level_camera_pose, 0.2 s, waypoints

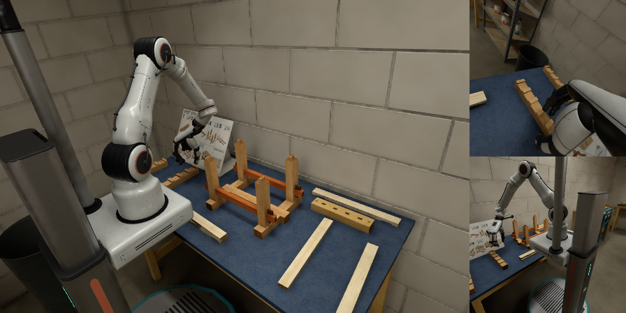R -300 674 1246, 1 100 -5, -96 3 29, 56, tips 21 28 177, 34 105 178, 9 105 178, -14 57 93, -30 56 85. Base. Camera 804, -5 47 88, 100 10 0
R425668561501600495404503529056t500500500i500500500m500500500r500500500l500500500 B500500500

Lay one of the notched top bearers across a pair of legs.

R418670562500600497410501543056t499500500
